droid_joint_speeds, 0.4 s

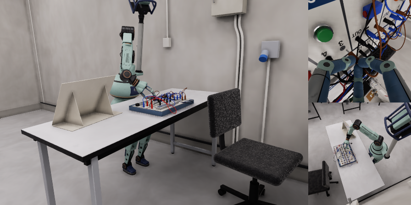R joints 46 50 101 74 61 -153, 454 -229 847, 55 56 -62, 43 44 78, 5, tips 0 -17 147, 7 1 142, -7 1 142. Torso joints 278. Base. Camera 1470 -1468 1174, -62 75 -23, 78 63 -3

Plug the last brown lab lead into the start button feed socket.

[0.03, 0.07, -0.04, 0.05, 0.07, -0.09, 1.00, 0.000, 0.000, 0.000, 0.000, 0.000, 0.000, 0.000, 0.000, 0.000, 0.000, 0.000, 0.000, 0.000]
